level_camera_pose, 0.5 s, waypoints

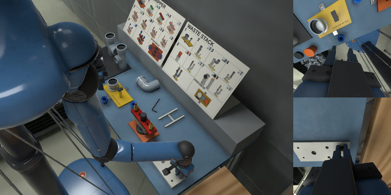R 151 1171 520, 0 100 0, 70 0 -72, 12. L -241 1043 961, 0 100 0, -2 0 -100, 39. Base. Camera 1204, 0 77 64, 100 0 0
R538793380500600500570500428012 L440761490500600500498500400039 B500500500

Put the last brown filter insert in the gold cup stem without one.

R538790380500600500570500428006
